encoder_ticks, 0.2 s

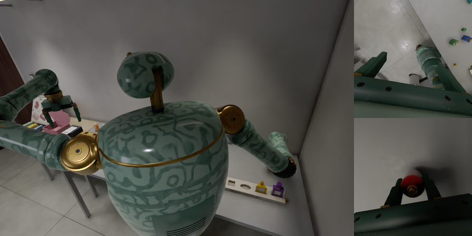R joints -28 38 40 81 70 -80 26, 179 -665 75, 17 -14 -97, -65 -76 -1, 42. L joints 130 63 -112 94 152 -125 74, 429 390 504, 0 0 -100, 0 -100 0, 110. Torso joints 478. Base. Camera -462 75 899, 84 -23 -49, -30 -95 -8
1725,2477,2501,2964,2845,1140,2343,42,3525,2763,772,3123,3773,622,2892,110,478,0,0,2048

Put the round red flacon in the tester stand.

1665,2432,2482,3108,2870,1118,2242,32,3523,2763,772,3124,3771,624,2891,110,478,0,0,2048
